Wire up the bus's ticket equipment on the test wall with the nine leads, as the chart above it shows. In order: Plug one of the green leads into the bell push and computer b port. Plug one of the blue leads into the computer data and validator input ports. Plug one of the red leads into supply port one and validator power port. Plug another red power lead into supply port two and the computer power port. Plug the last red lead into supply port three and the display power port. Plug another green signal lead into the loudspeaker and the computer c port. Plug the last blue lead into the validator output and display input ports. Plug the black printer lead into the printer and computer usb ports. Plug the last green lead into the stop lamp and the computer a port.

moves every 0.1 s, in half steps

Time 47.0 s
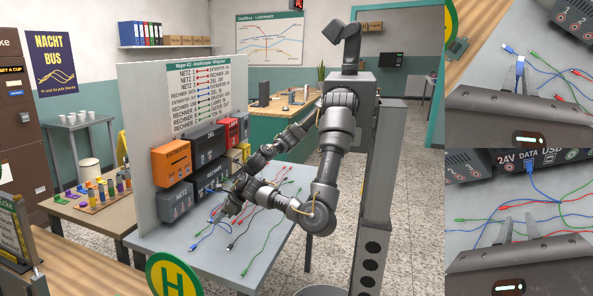C518 R508664581444579526541499591027e585616628 L490662515438577511518500598015e572623451

R505500518499516499500 L446432557505518510500
R509500516500516500500 L445426555503520508500
R511500515500516500500 L445424555503520505500e414486554
R508500515500516500500 L446428557500518500500e394468558
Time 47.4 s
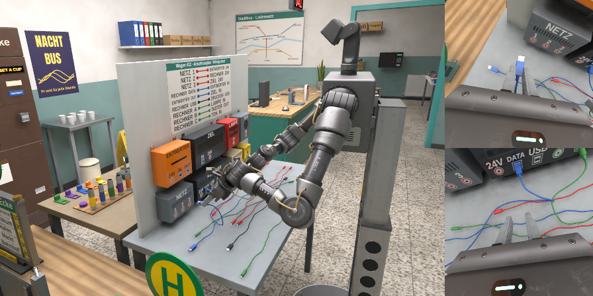C518 R509665584447579531550499586027e586617628 L480649526435573521530499595015e558622462

R508500515500516500500 L446428557498518496500e379442545
R508500515500516500500 L446428557501522501500e399428514
R508500515500514500500 L449430554506524505500e427438504
R508498510500512500500 L464446543498518496500e425434521
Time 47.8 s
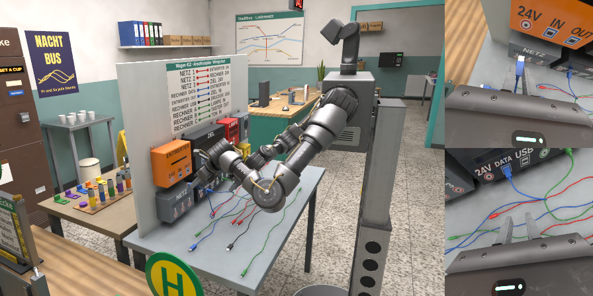C518 R511665588452579537561500579027e586617628 L467632539439572533545498589015e537610468

R507498507500508500500 L479462529486510482500e404402532
R503500505500504500500 L486478512486502482500e423408520
Le463450505
L500500500
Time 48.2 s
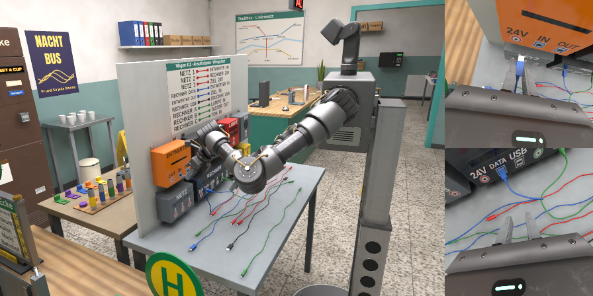C518 R512665589454579539564500577027e586617627 L463627543447579530548500587015e523595472

L501498499500500500500
hold
hold
hold
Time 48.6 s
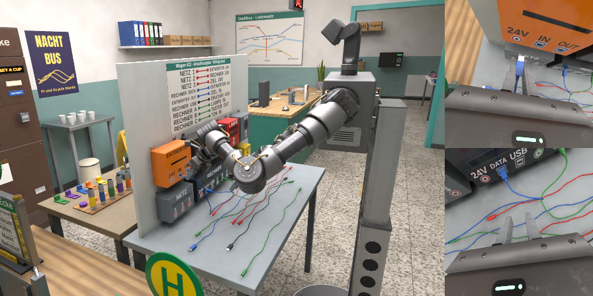C518 R512664588453579539564499577027e586617627 L463627543447579530548500587015e523595472

L499510528e491488510
L497518551e481480521
L493518556e480482528
L491516551500500500500e482486529
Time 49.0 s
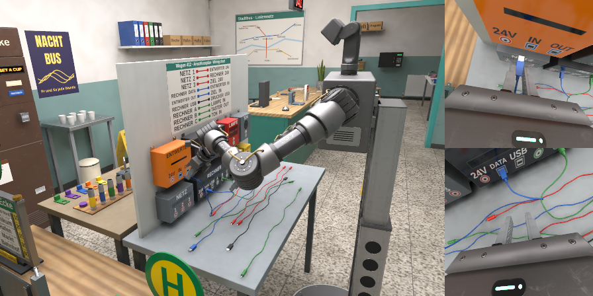C518 R512665589453579539564499577027e586617627 L463630551447580529548500588015e520592476

L486510536e486486525
L483506522e490488518
L489502509e495492506
hold
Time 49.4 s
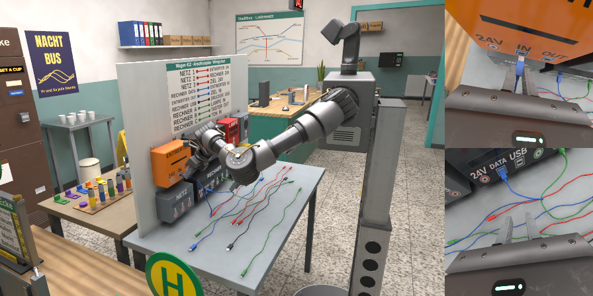C518 R512665589453579539564499577027e586617627 L460631557447580529548500588015e518589480

hold
hold
hold
hold
L495500503
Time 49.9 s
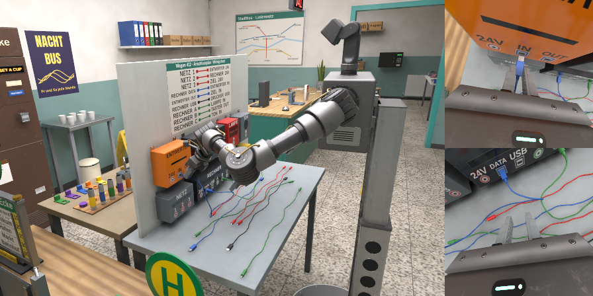C518 R512665589453579539564499577027e586617627 L460631557447580529548500588015e518589479

L488500508
L482498511
L479498511
L478498513
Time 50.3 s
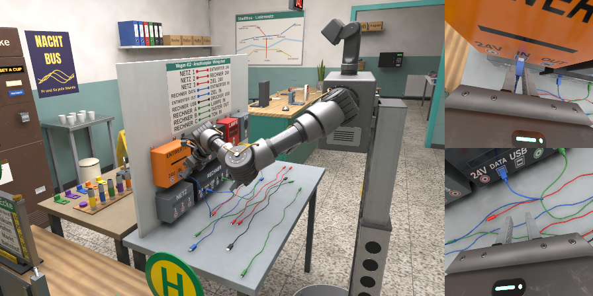C518 R512664589453579539564499577027e586617627 L457631558447580529548500587015e517589482

L481498512
L479500511
L479500511
L482498511
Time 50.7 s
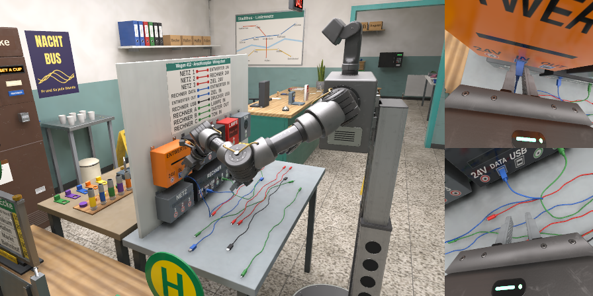C518 R512664588453579539564500577027e586617627 L456631559448580529549500587015e516588484

hold
hold
hold
L492498506
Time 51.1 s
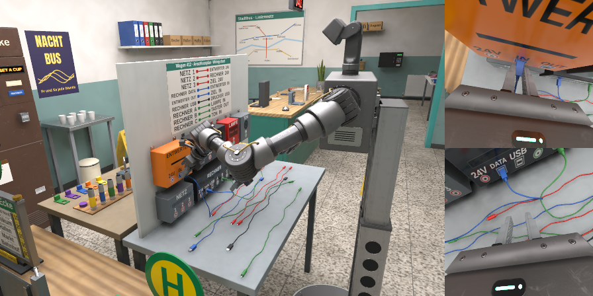C518 R513664588453579539564500577027e586617627 L456631559448581528549500587015e516588484

L500498500
L501498501
L501498501
hold
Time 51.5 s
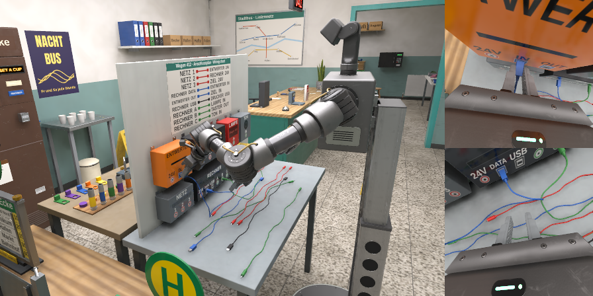C518 R512665589453579539564499577027e586617628 L456631559447580529548500588015e517589483

hold
L501498501500500500512
hold
hold
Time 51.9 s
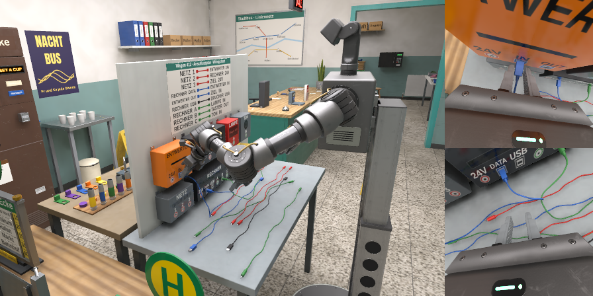C518 R512665589453579539564499577027e586617627 L456631559447580529548500588027e517589483

hold
L503498497
L516488491
L531478480e498484472
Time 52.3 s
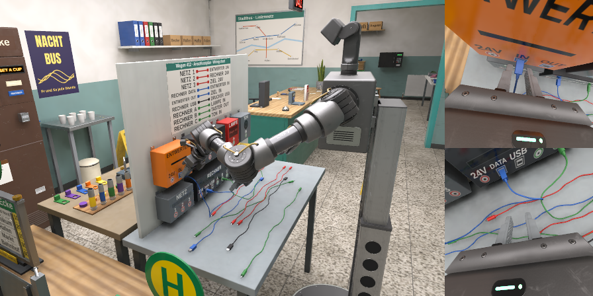C518 R512665589453579539564499577027e586617627 L457630558447580529548500588027e517588482

L548474465e497468452
L556480453e501460433
L553486453501502501500e508464432
L539492462504502501500e511472440
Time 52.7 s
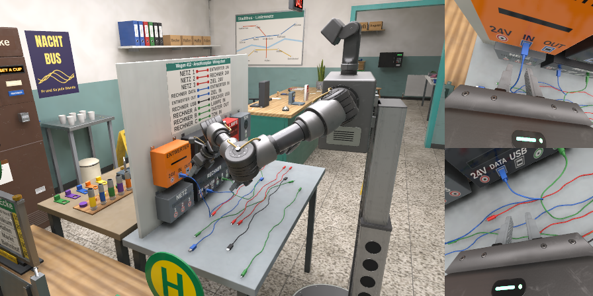C518 R512664589453579539564500577027e586617627 L468626550446579530549500587027e517581470

L522498479e508484464
hold
hold
hold
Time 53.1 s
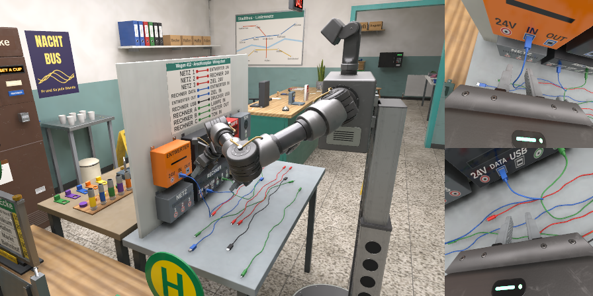C518 R512665589453579539564499577027e586617627 L470626547447579531549499587027e518579465

B500500499
L501498499 B500500489
B500500474
R500500503500502500500 B500500462
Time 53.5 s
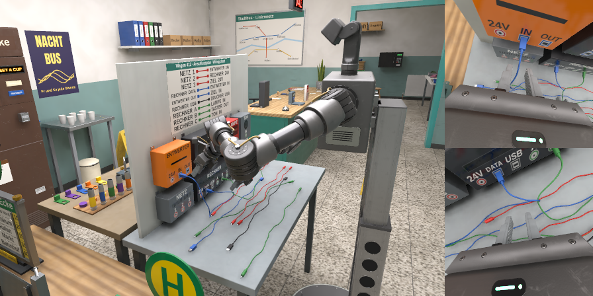C518 R513664593455579541567499575027e589617629 L470625552448578533552499585027e515579470

L500500508 B500500464
B500500477
hold
L499498489
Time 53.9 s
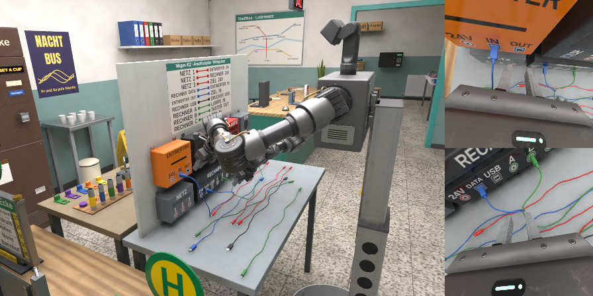C518 R516665603458579544572500569027e594617633 L470626567450579536558499581027e509579480

L499500489
hold
hold
R502500510 L503502505
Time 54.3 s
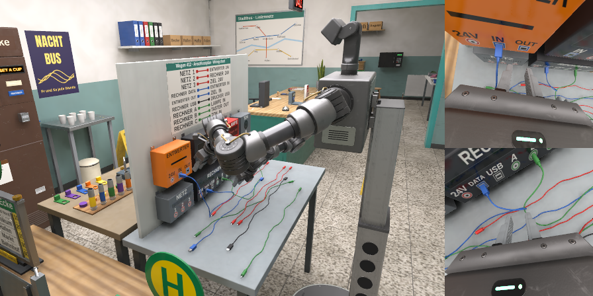C518 R516665602458579544572499569027e594617632 L470626564450579537558499582027e510579479

R511500529500504500500 L515516495503494505500
R524500551500510500500 L530532484508488510500
R532500575500516500500 L546546479511482512500
R539500591500518500500 L554554481512478514500
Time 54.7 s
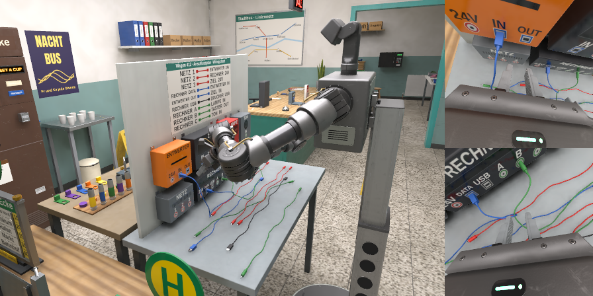C518 R520665612461579547577499564027e598619640 L476632562443574536551498586027e514585474

R536502592500518500500 L549552487511478512500
R533502580500516500500 L539546492509480511500
R531502573500514500500 L531542493508480510500
R533500578500514500500 L525544496505478507500
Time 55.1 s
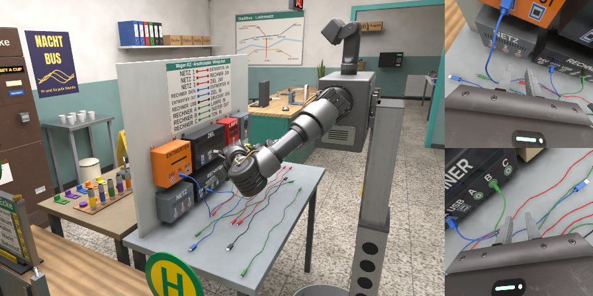C518 R528665630467580551584500555027e607621651 L485642560432567531537495593027e522596469

R534500587500516500500 L521544503503474505500
R539502597500518500500 L512540511502470504500
R541504604500520500500 L505538515501468501500
R542504603500520500500 L504536520503468497500
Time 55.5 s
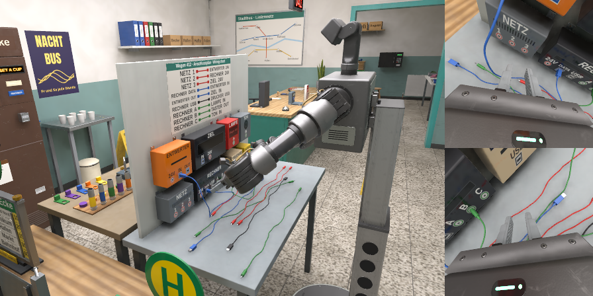C518 R536665650474580554590500544027e617622661 L488652561426565516517495598027e519597477

R542502600500520500500 L502530515501468493500
R544500598501520501500 L501524514502470489500
R544500598501520501500 L498520514504470487500
R542500603500520500500 L495516517504470487500
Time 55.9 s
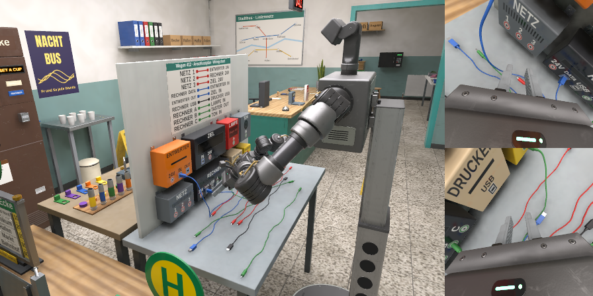C518 R546665671481579558595500530027e627622669 L488657564429570501494493600027e528612487

R541502604500520500500 L495516517502472486500
R541502601500518500500 L495514517502472486500
R542502600501518499500 L497516516503472484500
R544500598501520499500 L497514516503472484500
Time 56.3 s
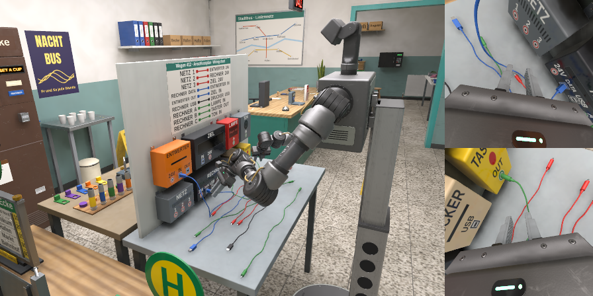C518 R555666693490580559599500516027e637622674 L487661568439578488472493596027e536621498

R542500600500520500500 L495514517503472484500
R542500603501520501500 L495514520504472487500
R542502600500520500500 L497514519504472487500
R544500601500520500500 L497514519503470484500
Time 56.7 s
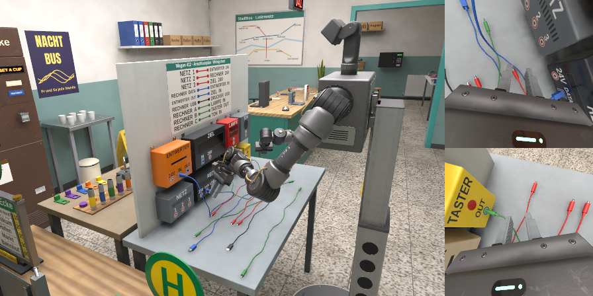C518 R563666711498580560600500503027e642621677 L486664571450584479455495589027e539624511

R544502598500518500500 L497516516503470484500
R542506597501520501500 L498522514504472487500
R540512593501524501500 L499530513501470490500
R531530568501528499500 L500540508501468493500
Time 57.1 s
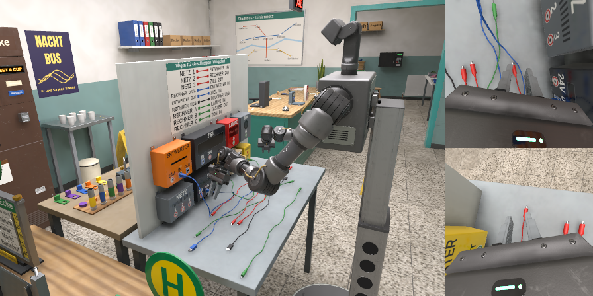C518 R573668735508580560599501486027e643620679 L485669575466589471434500575027e541623523

R517550534501532499500 L502548504503470497500
R508556510500532500500e455492497 L503550500501474499500
R504546498500526500500 L501540499500478500500
R503528497500514500500 L500524497500486500500
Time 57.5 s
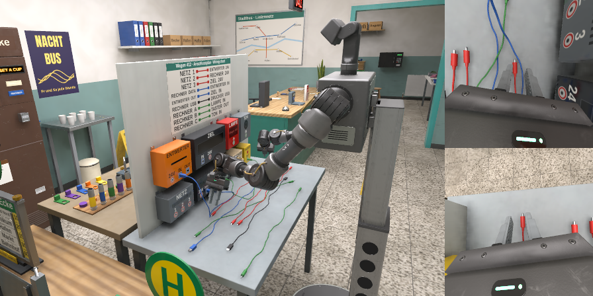C518 R576678739521580556594500465027e634618678 L486679575474590465420501560027e542622530

R501510499501506501500
L501500499
R500498497500500500500
hold
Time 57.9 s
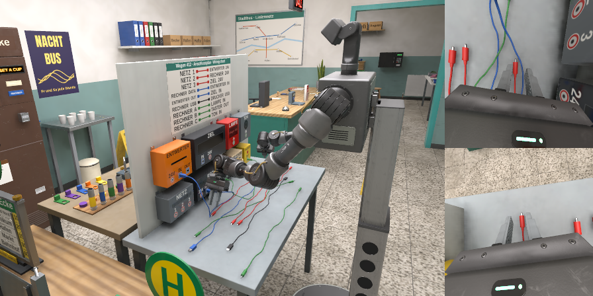C518 R577680739523580556593500462027e633618678 L486680575475590465419501558027e542622530

R499500499
R499506499500502500500 L501506499500494500492
R498520496500510500500 L503516497501482501500
R498528493500514500500 L504524496500476503500
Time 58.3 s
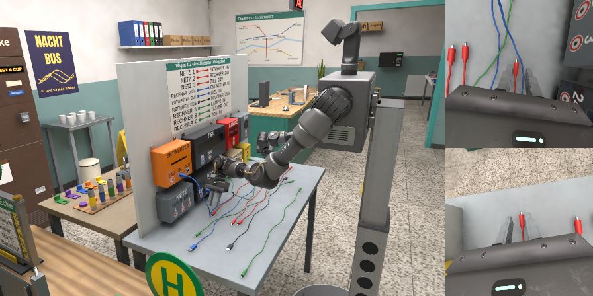C518 R576682739524580555591500459027e631618677 L486681575477590464416500553026e542622532

R497530492500514500500 L504528496500478500500
R498528493500510500500 L503530497500486500500
R498524496500506500500 L501530499500494500500
R501520499 L501524501
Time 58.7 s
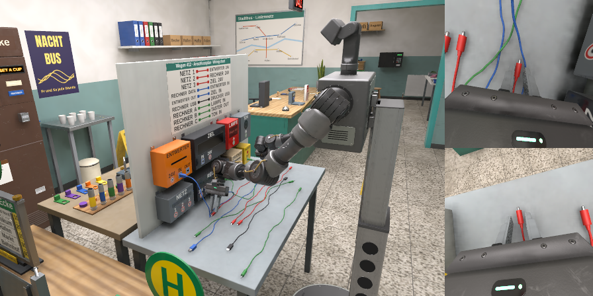C518 R576687738529580553588500453027e625617675 L487687574481590461410500544019e543621536

R501518499
R500514500 L500502500
R500508500
R500502500500500500497
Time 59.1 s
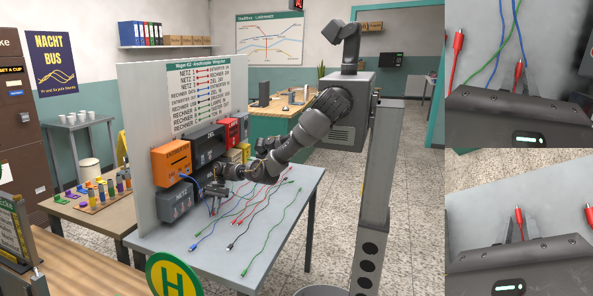C518 R576690737529580553588500452027e623617674 L487689574481590461410500544019e544620537

hold
R500502500500500500473 L500500500500500500481
hold
hold
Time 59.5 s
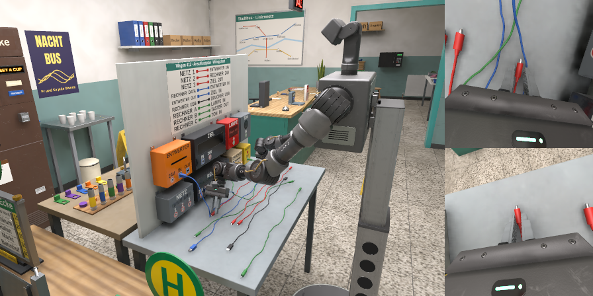C518 R576690737529579553588500452011e623617674 L487689574481590461410500544015e544620537

hold
hold
hold
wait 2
R499476501499490501500 L499472501500510500500
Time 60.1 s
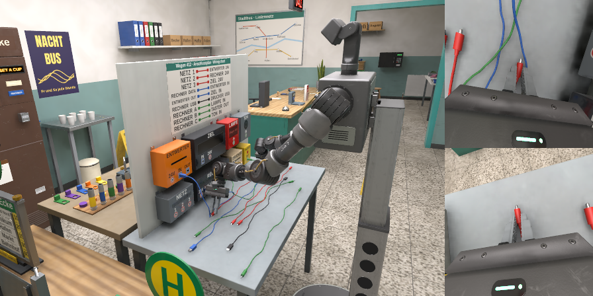C518 R576690737529580553588500453011e623617674 L487689574481590461410500544011e544620537

R496450499499478501500 L500446500499522501500
R490436475500472503500 L512442484497532503500
R480442444500472506500 L527458467495534506500
R469456421502474510500 L539472454495536509500
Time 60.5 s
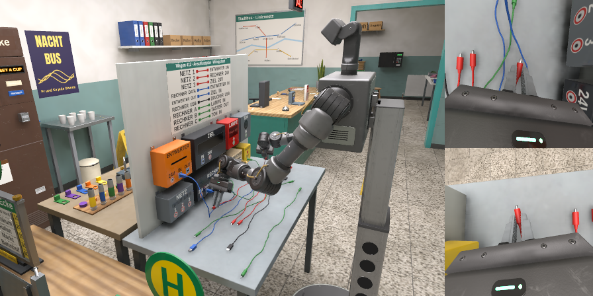C518 R573679732517580557595502469011e636620676 L489679572471589464421498561011e543624523

R462472407501476511500 L543482450493536510500
R459480402501478511500 L544488445493536510500
R459480402501478511500 L538488446492534509500
R461480400499478513500 L525484448490534508500
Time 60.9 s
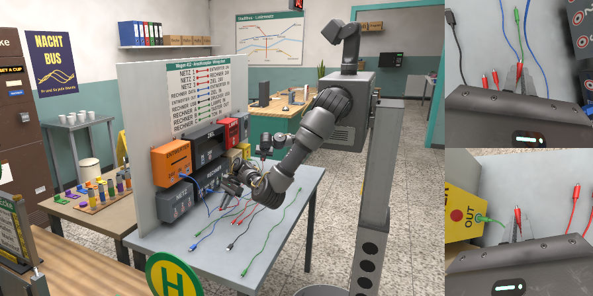C518 R564673709498580559598512487011e642623675 L498675559454584471443496582011e543626502

R462480399499478513500 L507478450489534506500
R461480400499478513500 L487474448486534504500
R459480402499478513500 L469472448486534501500
R459484399499478510500 L458474448484534499500
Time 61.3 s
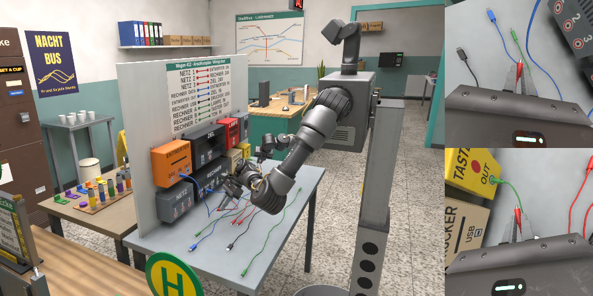C518 R555669688481579558598521503011e641622675 L494669548445580476465504594011e541623487

R459486399499478510500 L457478446484534499500
R460488397499478510500 L461484441483534501500
R460490397498478511500 L463488440483534501500
R460496397498478509500 L463496445484532499500
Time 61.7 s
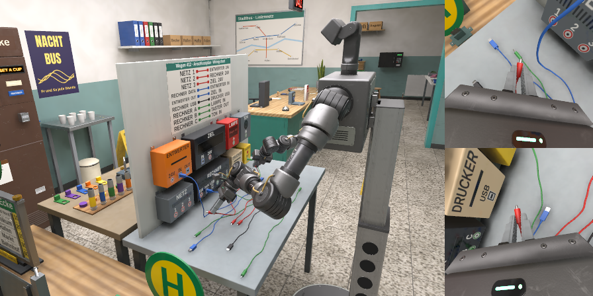C518 R548667669468578554595528517011e633620676 L487666538440578480487514598011e542619474

R460498397496478507500 L461500454484532497500
R460500397496478507500 L454500470484532494500
R462500396498478509500 L445500486484532491500
R463500397498478509500 L442502502484530491500
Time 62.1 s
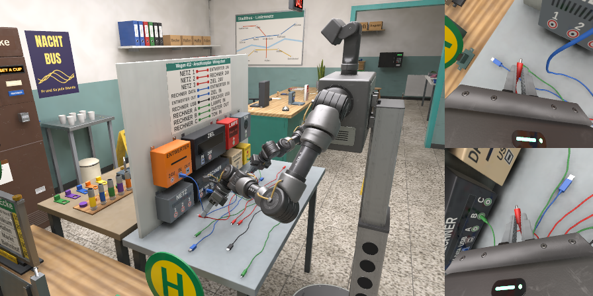C518 R538667644453576546588534533011e622618672 L475667531440579486514527595011e548622470

R460500397498476509500 L437500510482530490500
R462500399496478507500 L435500512482530490500
R463498400496478507500 L437502513484532488500
R471498418497482506500 L444500512485528489500
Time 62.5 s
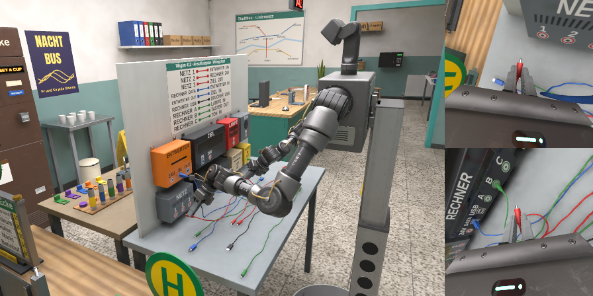C518 R530666623443574536579540546011e611617664 L462667534444582490537536585011e545624481

R480498439499486504500 L457500509488522492500
R491500468 L476498506493512496500
hold
hold
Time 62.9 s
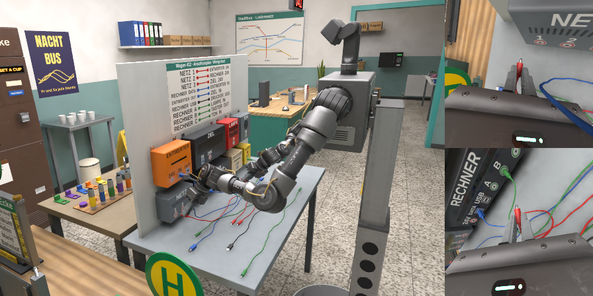C518 R528666618440573533577541549011e607617661 L457667535445583490544539581011e542623486

hold
hold
hold
L494516519
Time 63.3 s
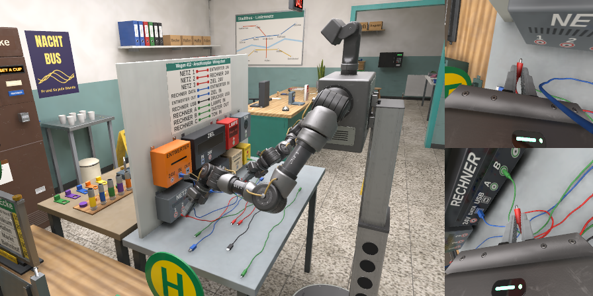C518 R528666618440573533577541549011e607617661 L457667535445583490544539581011e542623486

L489530539
L485534543
R499500501 L484528539
L483518531
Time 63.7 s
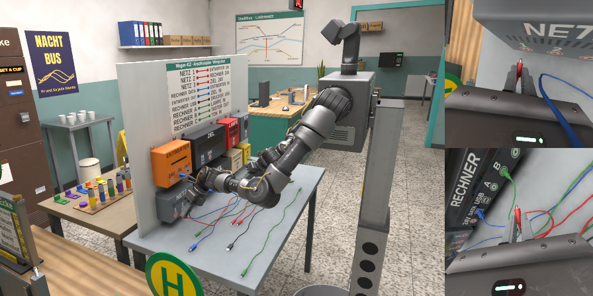C518 R528666618440573533577541549011e607617661 L454674543445583490544539581011e537621491

L483508519
L489502509
hold
hold
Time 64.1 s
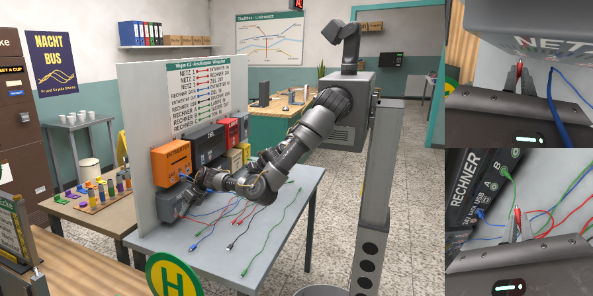C518 R528666618440573533577541549011e607617661 L452674545445583490544539581011e535620494

hold
hold
hold
L492500503
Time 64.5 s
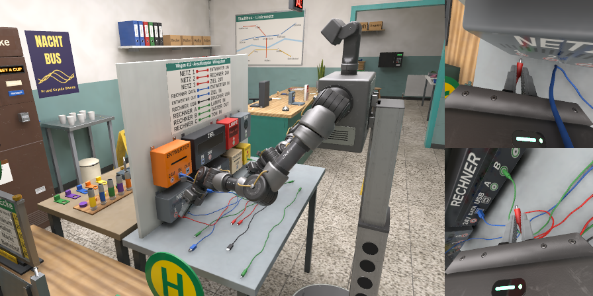C518 R528666618440573533577541549011e607617661 L452674545445583490544539581011e535620494

L485500508
L481498512
R500500500 L481498512
L479498511
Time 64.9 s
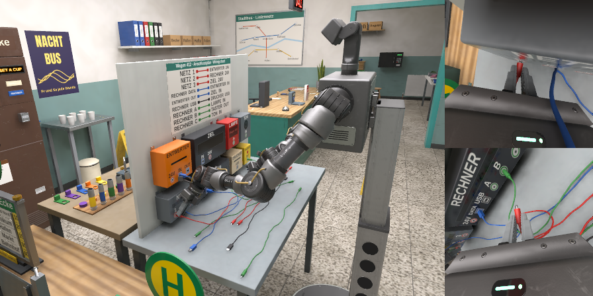C518 R528666617440573533577541549011e607617661 L449674547446583489544539581011e532618498

L479498511
L481498510
R496502502500500500500 L482498508
L481498510
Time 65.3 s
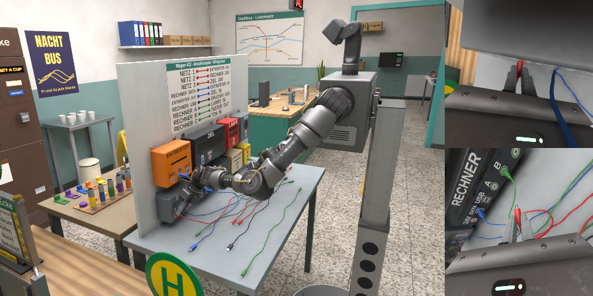C518 R528666617440573533577541549011e607617661 L449674547446584489544539581011e531617500

hold
hold
L481496510503502505500
L489496506
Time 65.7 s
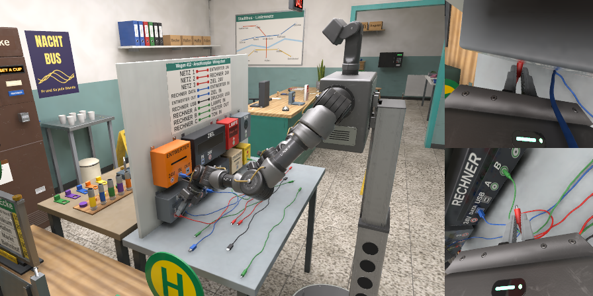C518 R528666617440573533577541549011e607617661 L449674547446584488544539581011e531617500

L496496502
L499496501
hold
hold
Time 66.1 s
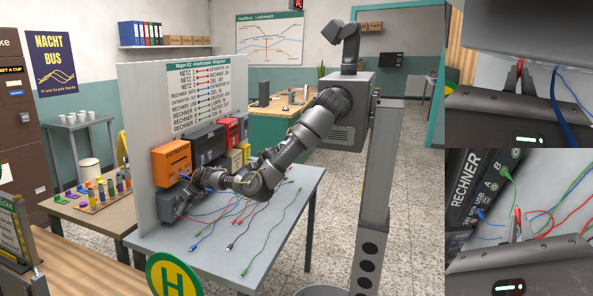C518 R528666618440573533577541549011e607617661 L449674547445583490544539581011e532618498

L501498501500500500500
hold
hold
hold
L503498500500500500513
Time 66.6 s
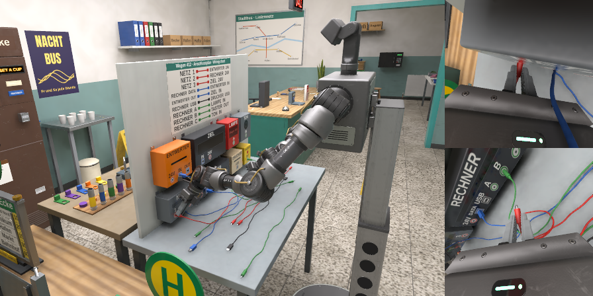C518 R528666618440573533577541549011e607617661 L449674547445583489544539581011e532618498

hold
hold
L501500499
L501500499
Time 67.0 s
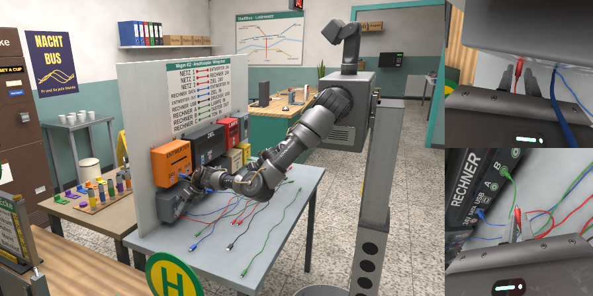C518 R528666618440573533577541549011e607617661 L449674547445583489544539581024e532618498

L511488499501502501500
L527472497
L545468486
L557470476
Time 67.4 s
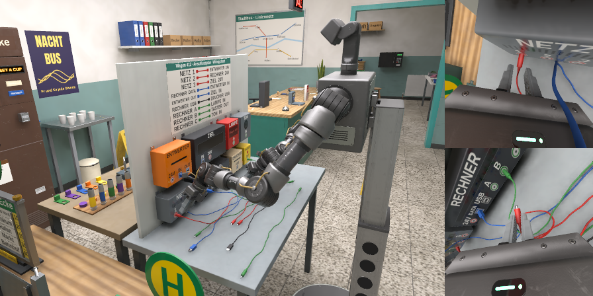C518 R528666618440573533577541549011e607617661 L456669545445583491545539581024e536621494

L570480464
L578488452
L581494446
L579494448
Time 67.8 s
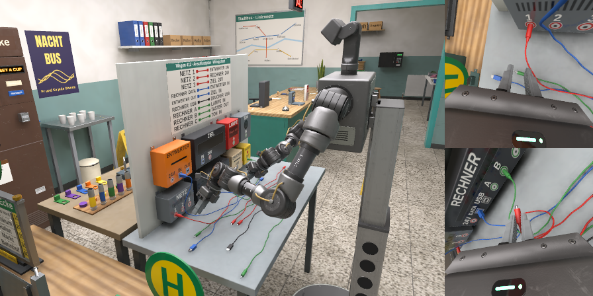C518 R528666618440573533577541549011e607617661 L472666535445583491545539581024e549627482

L568494457
L552496466499500501500
L529498480
hold
